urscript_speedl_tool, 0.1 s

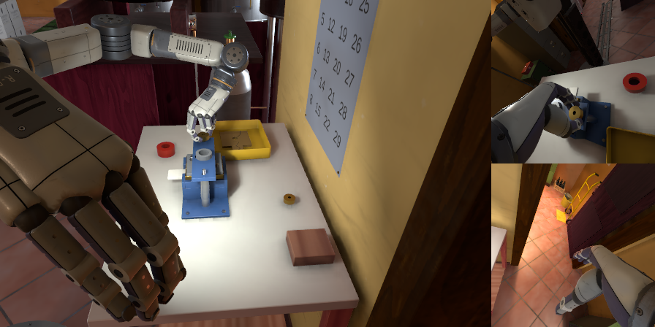R -102 199 178, 0 100 0, 92 0 -38, 96, tips 15 -12 123, 21 106 124, 4 106 125, -13 107 122, -28 104 102. L -103 472 840, 1 100 -1, 73 0 68, 22, tips 16 -28 124, 25 -65 125, 6 -66 125, -10 -43 56, -22 -42 51. Base. Camera 598, 2 56 83, 100 -3 0

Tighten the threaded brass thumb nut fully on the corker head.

speedl(in_tool([0.000, 0.000, 0.000, 0.00, 0.00, 0.00]), a=5) # right
rq_move(0) # right
set_thumb([0.000, 0.000, 0.000]) # right
set_index([0.000, 0.000, 0.000]) # right
set_middle([0.000, 0.000, 0.000]) # right
set_ring([0.000, 0.000, 0.000]) # right
set_little([0.000, 0.000, 0.000]) # right
speedl(in_tool([0.000, 0.000, 0.000, 0.03, -0.01, 1.16]), a=5) # left
rq_move(235) # left
set_thumb([0.000, 0.105, 0.049]) # left
set_index([0.007, -0.058, 0.019]) # left
set_middle([0.003, -0.042, 0.021]) # left
set_ring([0.000, 0.000, 0.000]) # left
set_little([0.000, 0.000, 0.000]) # left
set_base([0.000, 0.000, 0.00])
